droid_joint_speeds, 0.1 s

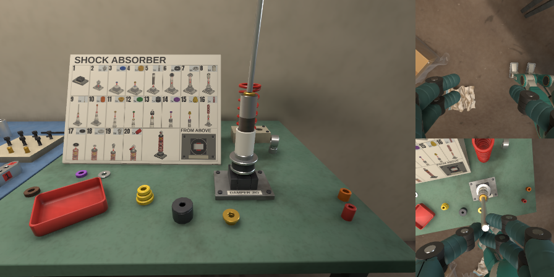R joints 109 100 -69 112 -63 106 5, 355 -366 378, 0 0 -100, -81 -58 0, 0, tips 0 -9 145, 12 9 146, -12 0 143. L joints 69 119 -50 114 -65 90 -71, 316 464 308, 0 0 -100, 0 -100 0, 60, tips 0 39 145, 12 -38 146, -12 -38 146. Torso joints 472. Base. Head -46 25. Camera 172 -66 277, 63 -65 -42, -72 -70 0

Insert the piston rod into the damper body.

[-0.13, 0.03, -0.04, 0.15, -0.06, -0.19, 0.03, 1.00, 0.000, 0.000, 0.000, 0.000, 0.000, 0.000, 0.000, 0.000, 0.000, 0.00, 0.00, 0.00, 0.00, 0.00, 0.00, 0.00, 0.52, 0.000, 0.000, 0.000, 0.000, 0.000, 0.000, 0.000, 0.000, 0.000, 0.000, 0.000, 0.000, 0.00, 0.00, 0.00]
